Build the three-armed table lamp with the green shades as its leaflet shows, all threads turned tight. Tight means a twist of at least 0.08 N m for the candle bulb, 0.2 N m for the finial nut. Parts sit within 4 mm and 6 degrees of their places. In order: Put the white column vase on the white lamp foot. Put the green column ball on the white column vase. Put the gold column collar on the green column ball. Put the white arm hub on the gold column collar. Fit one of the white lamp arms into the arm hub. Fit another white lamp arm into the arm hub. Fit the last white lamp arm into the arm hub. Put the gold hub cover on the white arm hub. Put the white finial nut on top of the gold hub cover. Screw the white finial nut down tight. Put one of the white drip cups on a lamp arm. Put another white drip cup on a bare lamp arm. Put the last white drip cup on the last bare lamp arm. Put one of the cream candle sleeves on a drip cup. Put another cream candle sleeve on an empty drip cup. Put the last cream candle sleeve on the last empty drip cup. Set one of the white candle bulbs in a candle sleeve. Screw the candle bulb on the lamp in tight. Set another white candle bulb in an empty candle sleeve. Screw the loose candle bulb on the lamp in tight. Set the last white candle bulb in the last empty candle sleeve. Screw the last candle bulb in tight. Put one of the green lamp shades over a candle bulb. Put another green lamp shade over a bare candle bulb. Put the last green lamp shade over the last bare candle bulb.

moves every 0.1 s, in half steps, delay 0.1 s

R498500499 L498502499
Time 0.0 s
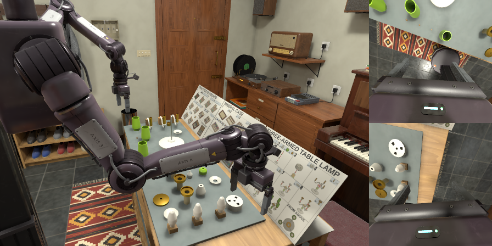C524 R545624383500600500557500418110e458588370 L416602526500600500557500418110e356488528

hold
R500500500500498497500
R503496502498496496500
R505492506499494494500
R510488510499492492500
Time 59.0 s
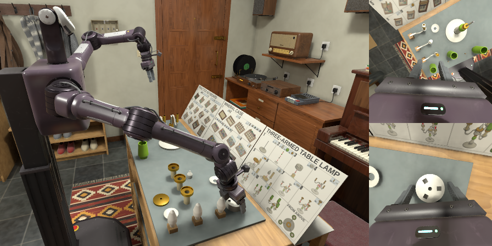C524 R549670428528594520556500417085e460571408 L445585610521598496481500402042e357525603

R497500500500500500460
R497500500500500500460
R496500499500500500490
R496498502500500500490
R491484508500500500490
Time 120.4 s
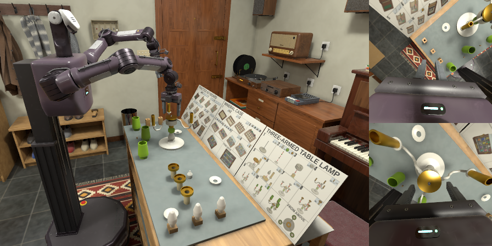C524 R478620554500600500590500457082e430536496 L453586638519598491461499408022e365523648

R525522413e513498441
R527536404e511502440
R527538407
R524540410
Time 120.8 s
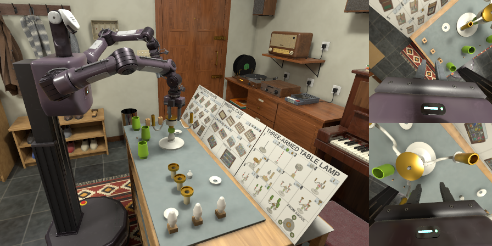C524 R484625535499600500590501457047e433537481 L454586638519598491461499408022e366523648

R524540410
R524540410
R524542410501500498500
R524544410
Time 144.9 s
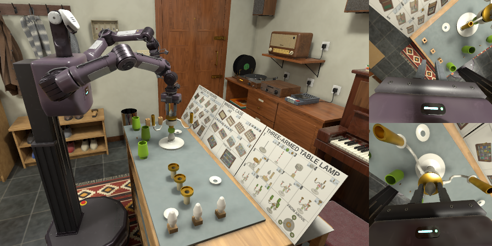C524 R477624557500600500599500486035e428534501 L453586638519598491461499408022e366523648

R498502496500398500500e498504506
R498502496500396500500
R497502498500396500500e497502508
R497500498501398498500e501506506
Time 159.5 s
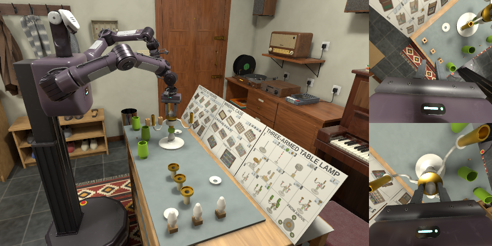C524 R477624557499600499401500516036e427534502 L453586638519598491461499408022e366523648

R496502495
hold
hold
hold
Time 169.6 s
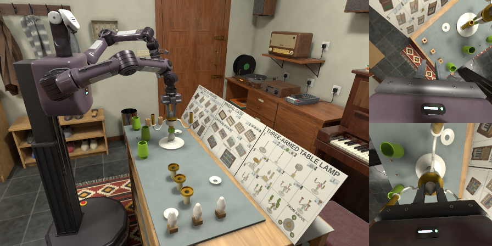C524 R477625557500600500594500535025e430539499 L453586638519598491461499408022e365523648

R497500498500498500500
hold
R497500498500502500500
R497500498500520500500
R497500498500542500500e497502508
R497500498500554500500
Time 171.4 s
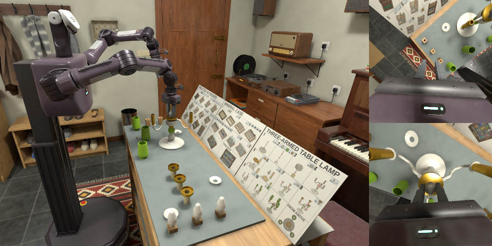C524 R477625557500600500578500437038e430539499 L453586638519598491461499408022e366523648

hold
hold
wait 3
R498480496 L507508485500502500540
R498458496e487474513 L518520474500506500540
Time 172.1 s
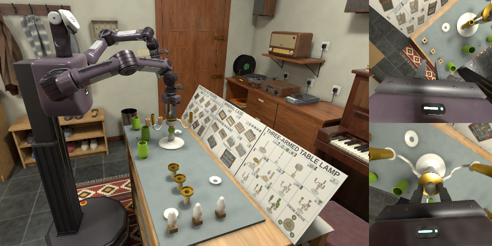C524 R477624557500600500578500437038e430539499 L454586638519598491461499408022e366523648

R498442496e481460515 L527536465500516497540
R495436491e480458510 L532550459498526496540
R495440464501502498500e487452477 L534560456498532496540
R500452432e494452439 L536564454498534496536e550526491
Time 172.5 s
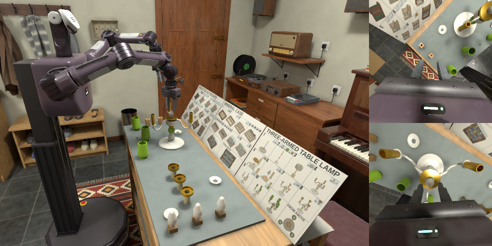C524 R477611556500600500578500437038e427528496 L460595630519597488448499415049e373525646

R503462408504504498500e498460415 L535566451498534496500e553540493
R501468402505506496500 L537568453498534496500e554540489
R499470400505506496500 L534568456498534496500e552540485
R499470403505504496500 L530570458495534496500e552540482
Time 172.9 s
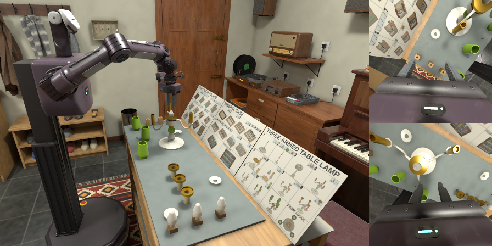C524 R478602536503600504575500434038e426521474 L469610620517597482427500432078e384534645

R499472403504504495500 L529572459495534496500
R501472402504506495500 L528572461498534496500
R502474400504506498500 L527572462498534496500
R502476400504506498500e469492433 L528572461497534498500
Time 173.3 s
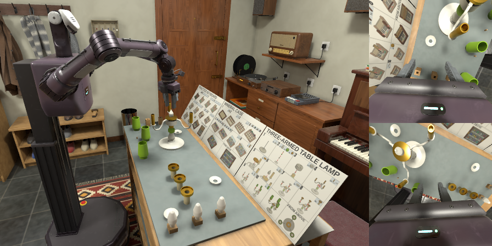C524 R479595515507599507573500431038e420519454 L476626612513596475412500453078e395541639

R502478400504506495500 L525576461497534498500
R501476402504506495500 L521576463497534498500
R501478402504506495500 L517578468497534498500e549556450
R501478402504504495500 L516578469497532498500e546560444
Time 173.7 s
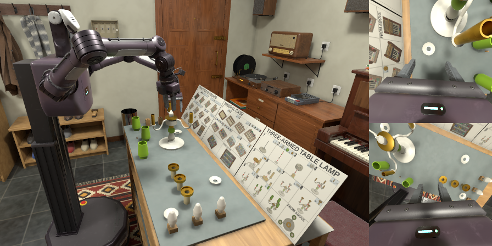C524 R480590493510599510570500428038e412519437 L482642604506595470402500479078e406551629

R502482400504504495500 L512578474496520499500e539554450
R501482402504506495500 L509572479498508499500
R500486409502506497500e472506468 L504558485
R500490422502504497500e479504478 L499540492
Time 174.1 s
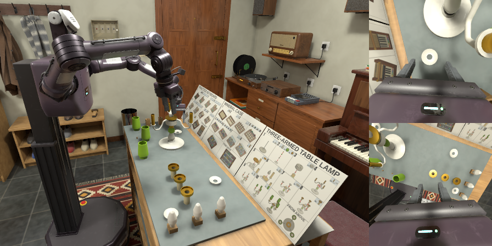C524 R481586471514598514567500426038e403522426 L485659598502595467400499492078e412562621

R499498443 L497520498
R498506463498502499500 L499508502
R498506483
L496502502
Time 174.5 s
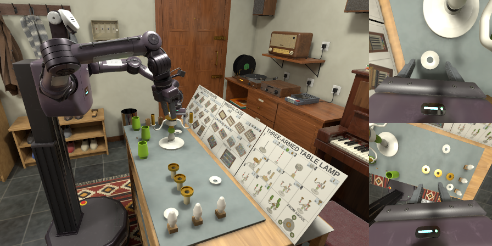C524 R481586459516598514566500424038e400524422 L486663597503595468400500492078e412564620

hold
hold
hold
hold
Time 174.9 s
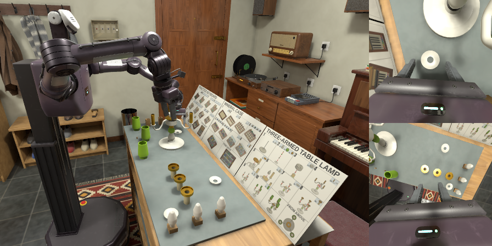C524 R481586459516598514565500424038e400523422 L486663597503595468400500492078e412563620

R498500503
R498500506
hold
hold
L497500500500502500500
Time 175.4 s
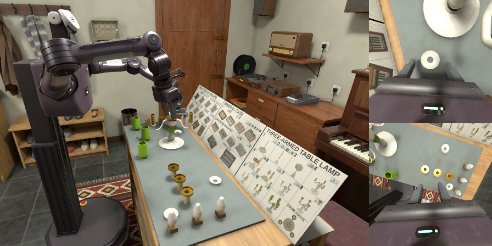C524 R481585460516598514565500424038e401523423 L486663597503595468400500491078e412563620

hold
L496504499
L496518495
L499534492
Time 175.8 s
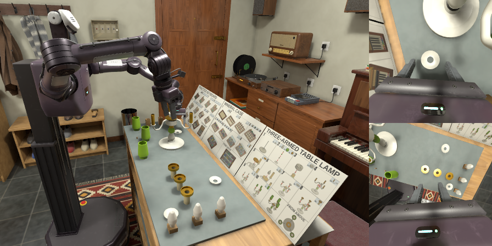C524 R481585460516598514565500424038e401523423 L486663597502595468400500492078e413565619

L497538490
L497532490
L498518493
hold
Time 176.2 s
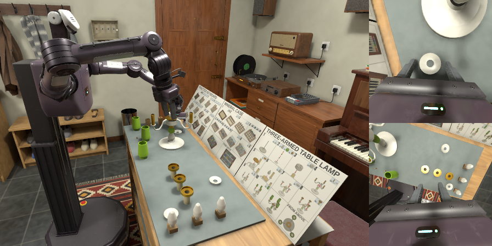C524 R482586460516598514565500424038e401523423 L486671595502595468400500493078e414569616

hold
L498500503498500499460
L498500503500500500460
L496502502500500500460
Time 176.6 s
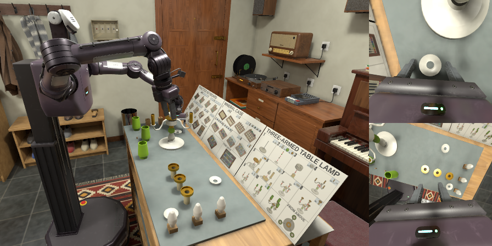C524 R481585460516598514565500424038e401523423 L486671595503594467400500492078e414569616

L496500499500500500460
L494500501500500500460
L497500500500500500490
L499498502500500500490
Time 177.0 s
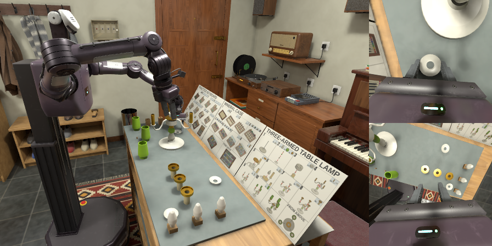C524 R481586460516598514565500424038e401523423 L486671595502595467400500492053e414569616

L497482500500500500490
L496462502
L496446502
L494434501
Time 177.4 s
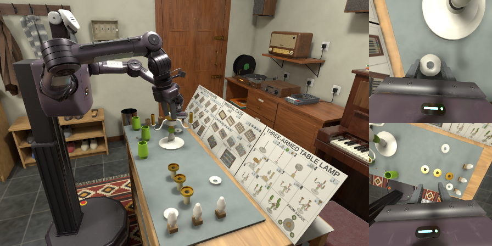C524 R482586460516598514565500424038e401523423 L486665595502595468400500492053e413564619

L494418501500498500500
L493404499500496500500
L493396499500494500500
L492394497499492502500e485436509
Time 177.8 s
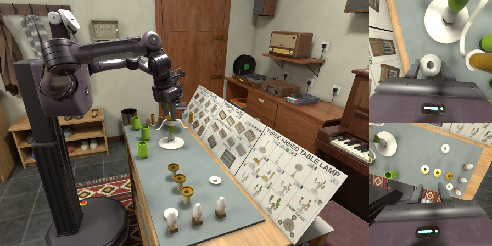C524 R481586460516598514565500424038e401523423 L486645595504595468401501490053e409552625

L490396497499490502500
L490396497500490500500
L488396496500490500500
L487394495499490502500
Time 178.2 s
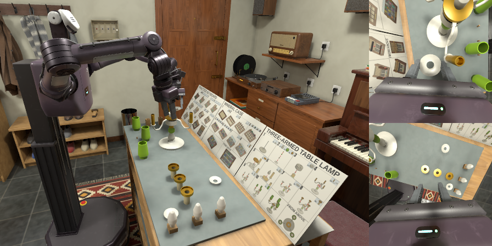C524 R481586460516598514565500424038e401523423 L484622594506595468402501482053e404539628

L484396495499492502500
L482398491500492500500
L477398487500490500500e480446487
L471408485499490502500
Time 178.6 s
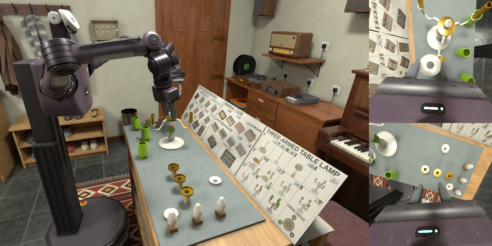C524 R481586460516598514565500424038e401523423 L481598592509594468403501475053e398528628

L464458482500490500500
L460514479500490500500
L470562487
L485586493499496502500
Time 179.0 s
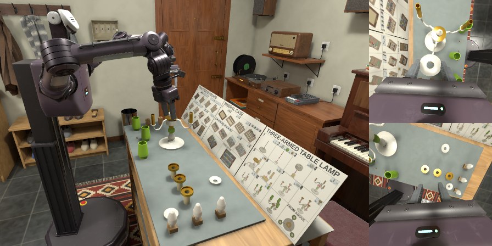C524 R481585460516598514565500424038e401523423 L474592587511595469405501468053e394529634

L494582498
L497564500
L496544499
R494500501 L494528501
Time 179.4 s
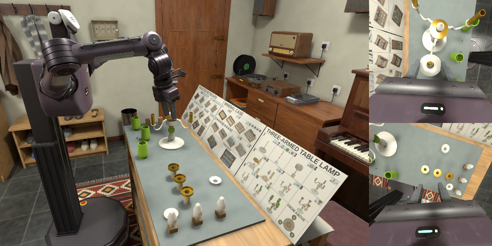C524 R482586460516598514565500424038e401523423 L473609587510595469406499467053e395536636

L496514502
hold
hold
hold
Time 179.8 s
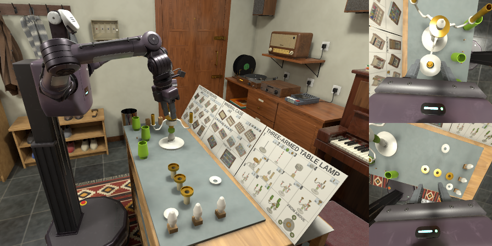C524 R481585460516598514565500424038e401523423 L473611587511595469406500467053e395537637

hold
L497504500501500498500
L500506500503500500500
L500508500e507490488
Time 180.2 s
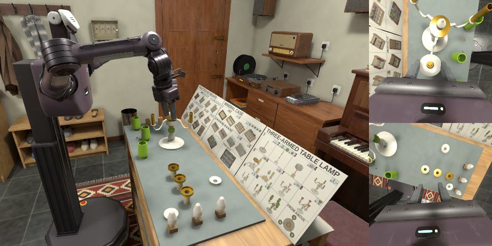C524 R481585460516598514565500424038e401523423 L473612587511595470406500467053e396537636

L497510500e506496492
L497510500e505504496
L496510502e505504496
L498510503e505504496
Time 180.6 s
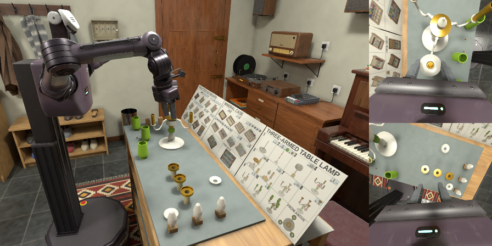C524 R481586460516598514565500424038e401523423 L473614587510595470406500467053e396537636

L496512502e505504496
L497508500e504500495
hold
hold
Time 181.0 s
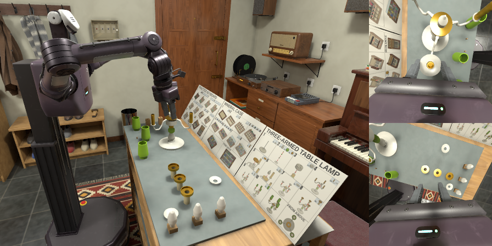C524 R481586460516598514565500424038e401523423 L473615587511595470406500467053e396537636

hold
L497520500
L497542500
L498552503
L498550503
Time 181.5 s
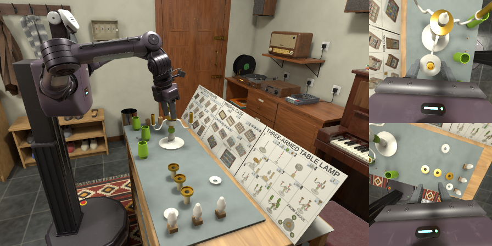C524 R481585460516598514565500424038e401523423 L473621587510595470406500467053e397541636

L496540502
L497528500501500498517
L497514500
L497504500500500500500
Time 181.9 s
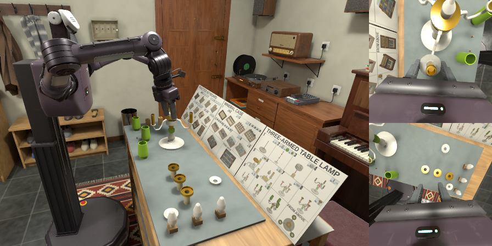C524 R481586460516598514565500424038e401523423 L473628587511595471406501467053e398544637

hold
hold
hold
L496502502
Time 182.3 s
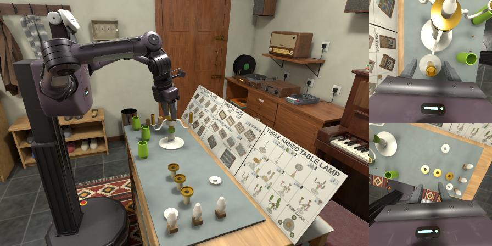C524 R481586460516598514565500424038e401523423 L473629587511595471406500467070e398544637

hold
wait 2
R509516505501502498539 L495482506
R522534507502506497500 L493460515
R537556511505516494500 L490446525500496500500
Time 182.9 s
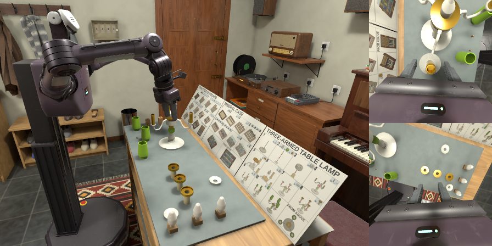C524 R484589461517598514564500423038e402525423 L473624589511595471406500467070e397542638

R545574514507526491500 L484442533500490500500e476470512
R548586517507532488500e532554495 L480442545502480501500
R550590517507534485500e535564494 L476444557503470502500
R553590513508534483500e534564499 L475448562505466504500
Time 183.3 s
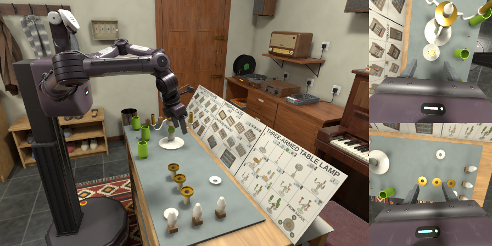C524 R495607464528595514545500411074e409536422 L469611598514595474412500453070e388536643

R555590515508532483500 L474450563505466504500
R553592513505534484500 L474452566503466502500
R554590512505534484500 L474452566503466502500e466478511
R554590512504534482500 L474454566505466504500e466470504
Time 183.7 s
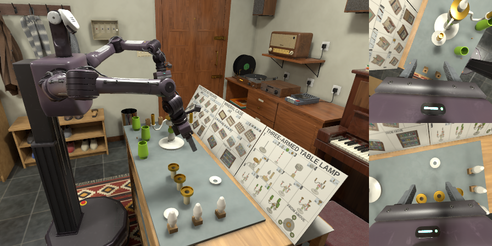C524 R508627467541591509521500402077e416546424 L464600613518596481427500431070e379533648

R554590509502534481500 L472454565505466504500e469468501
R552590508501534483500 L471456566502466504500e470470499
R553588506501532483500 L471458566502466504500e474474498
R550584504499530484500 L471464563504468505500e479474494
